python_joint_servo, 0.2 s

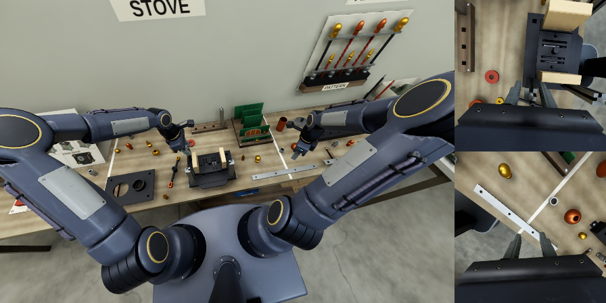R joints 31 15 -1 115 -25 42 -59, 340 -407 142, 0 0 -100, 71 -71 0, 38. L joints 11 40 29 102 -33 48 -54, 460 91 151, 0 -25 -97, -100 0 0, 38. Torso joints 476. Base. Camera 40 -14 756, 52 -11 -85, -20 -98 0
right.servo_j([0.547, 0.265, -0.010, 2.003, -0.444, 0.733, -1.034])
right.gripper.move(0.038)
left.servo_j([0.200, 0.693, 0.513, 1.788, -0.567, 0.836, -0.949])
left.gripper.move(0.038)
torso.move(0.476)
base.move(0.000, 0.000, 0.000)

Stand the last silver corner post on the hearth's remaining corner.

right.servo_j([0.523, 0.273, -0.009, 1.995, -0.447, 0.742, -0.990])
right.gripper.move(0.041)
left.servo_j([0.199, 0.678, 0.522, 1.783, -0.555, 0.856, -0.953])
